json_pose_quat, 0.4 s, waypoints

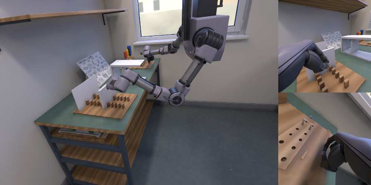R 320 -812 830, 0 0 -100, -34 -94 0, 3, tips 16 33 108, 22 57 109, 5 45 64, -12 42 58, -28 39 52. L 584 98 977, -3 -66 -75, -76 50 -42, 0, tips 14 -38 123, 20 -48 125, 5 -50 124, -11 -51 122, -37 -88 109. Base. Camera 383 1040 1417, 5 -88 -47, -99 0 -11
{"right": {"position": [0.320, -0.812, 0.830], "rotation": [0.000, 0.985, -0.173, 0.001], "gripper": 0.003, "thumb": [0.016, 0.033, 0.108], "index": [0.022, 0.057, 0.109], "middle": [0.005, 0.045, 0.064], "ring": [-0.012, 0.042, 0.058], "little": [-0.028, 0.039, 0.052]}, "left": {"position": [0.584, 0.098, 0.977], "rotation": [0.158, 0.387, -0.852, 0.316], "gripper": 0.000, "thumb": [0.014, -0.038, 0.123], "index": [0.020, -0.048, 0.125], "middle": [0.005, -0.050, 0.124], "ring": [-0.011, -0.051, 0.122], "little": [-0.037, -0.088, 0.109]}, "base": [0.000, 0.000, 0.000]}

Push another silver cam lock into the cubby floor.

{"right": {"position": [0.319, -0.813, 0.848], "rotation": [-0.001, 0.985, -0.173, 0.001], "gripper": 0.000, "thumb": [0.017, 0.037, 0.106], "index": [0.022, 0.053, 0.108], "middle": [0.005, 0.044, 0.064], "ring": [-0.011, 0.041, 0.058], "little": [-0.027, 0.039, 0.052]}, "left": {"position": [0.583, 0.098, 0.978], "thumb": [0.015, -0.042, 0.122], "index": [0.020, -0.051, 0.125], "middle": [0.005, -0.049, 0.125], "ring": [-0.012, -0.051, 0.122]}}
